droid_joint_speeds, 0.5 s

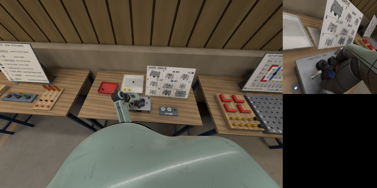R joints 6 5 111 -38 -104 66, 504 -164 115, 0 0 -100, 8 -100 0, 16, tips 19 34 148, 19 86 151, 8 52 90, -13 48 80. Torso joints 719. Base. Head -26 56. Camera 93 -33 887, 50 -25 -83, -44 -90 0

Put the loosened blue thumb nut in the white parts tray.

[0.16, -0.01, 0.02, 0.04, 0.08, -0.12, 0.99, 0.000, 0.000, 0.000, 0.000, 0.004, 0.001, 0.000, 0.000, 0.000, 0.000, 0.000, 0.000, 0.000, 0.000, 0.000, 0.003, 0.00, 0.00]
